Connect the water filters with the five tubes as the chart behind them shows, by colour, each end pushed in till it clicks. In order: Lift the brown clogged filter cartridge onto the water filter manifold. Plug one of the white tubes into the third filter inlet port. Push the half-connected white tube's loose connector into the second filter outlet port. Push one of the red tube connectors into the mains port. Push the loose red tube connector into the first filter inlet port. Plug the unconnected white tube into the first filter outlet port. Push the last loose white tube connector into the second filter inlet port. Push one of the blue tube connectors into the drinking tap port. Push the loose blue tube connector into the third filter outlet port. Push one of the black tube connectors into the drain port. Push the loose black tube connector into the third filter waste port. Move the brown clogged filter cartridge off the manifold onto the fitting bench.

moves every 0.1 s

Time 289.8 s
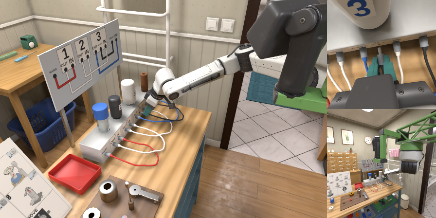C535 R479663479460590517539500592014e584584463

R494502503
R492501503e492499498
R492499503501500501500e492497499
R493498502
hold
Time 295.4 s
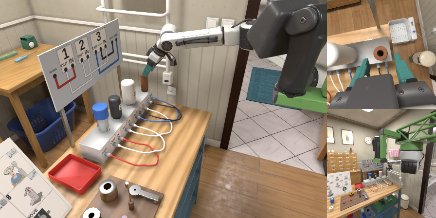C535 R480625515454587519538500592058e584564466

R490517503e484508497
R488521505e481510495
R487523505
R488521504
R490516503
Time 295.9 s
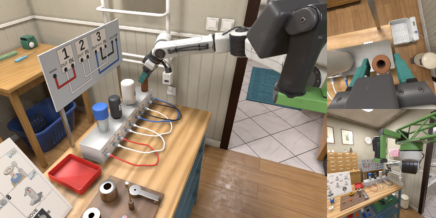C535 R474636517454587519538500592058e574570463

R494510502
R498504501
R499501500
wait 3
R500499500500500500476
hold
hold
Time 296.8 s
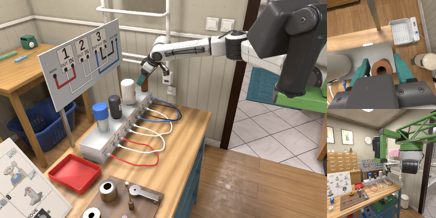C535 R472639517454587519538500592058e571572462

R501500500
hold
hold
hold
hold
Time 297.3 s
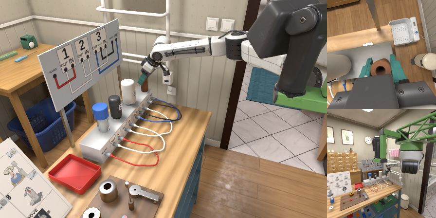C535 R472639518454587519538500592039e572572462

R501496499
R502491498500500500493
R511489493500500500504
R524492482e538490511
R534498470e550491512
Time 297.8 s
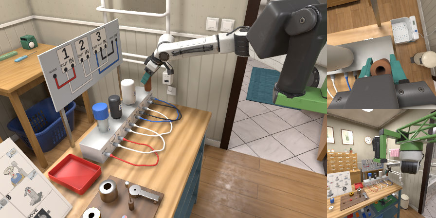C535 R479636512454587520539500592039e580569465

R535503461e552496508
R524508455e540503503
R508515451499500500500e520510500
R495519452e504516498
R491519460e494515498
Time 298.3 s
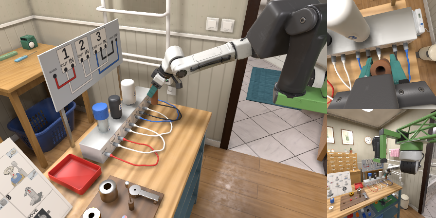C535 R485642489454587519539500592039e596572466

R492515472
R495513484
R498509492
R499504498
hold
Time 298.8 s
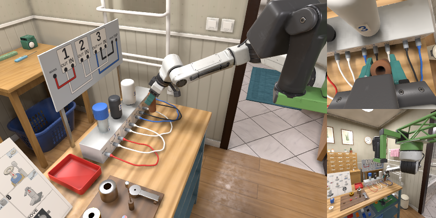C535 R483647483454587519539500592039e594576466

hold
hold
R501504500
R501508500
R500513500
R500514500
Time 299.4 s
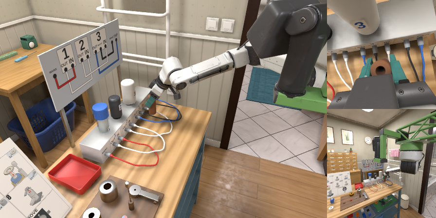C535 R483651483454587519539500592039e593579465

R500517500
R501519499
R500516500501500500500
R500511500
hold
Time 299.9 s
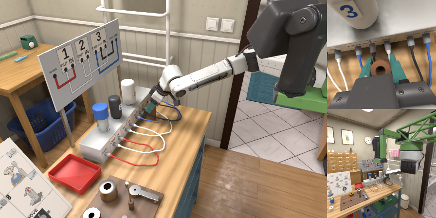C535 R483659483454587519539500592039e593585463

R500501500
hold
hold
R500499500500500500519
Re500496501
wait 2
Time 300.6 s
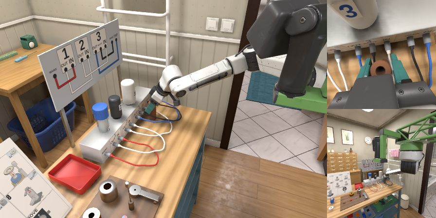C535 R483659483454587519539500592050e592584464

hold
R501500500
R502496500
R503490499
R506478497
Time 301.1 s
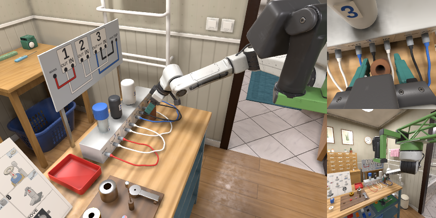C535 R484657483454587519539500592058e593583464

R512466495
R523459491e528474506
R536461485e538471505
R544465482
R548470480
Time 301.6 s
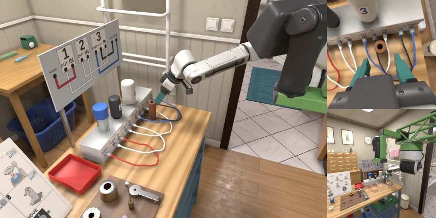C535 R498639477454587520539500592058e609571466

R545473481
R539478484e541483493
R529484488e529484494
R519490492
R511494496
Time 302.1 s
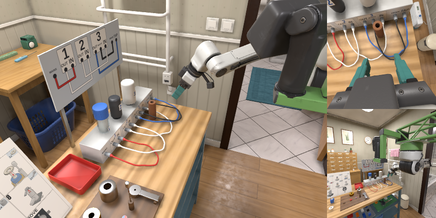C535 R516628469454587520539500592058e627564463

hold
hold
hold
hold
hold
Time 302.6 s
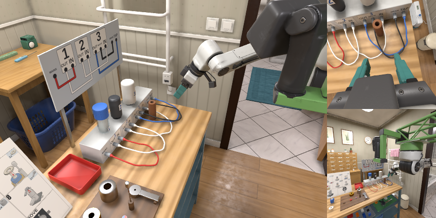C535 R517627469454587519539500592058e628563463

hold
hold
hold
hold
hold
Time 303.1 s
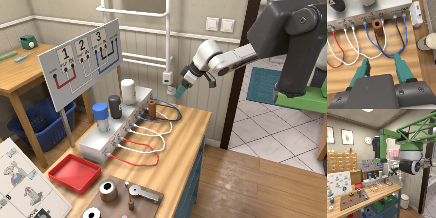C535 R517627469454587519539500592058e628563463

done
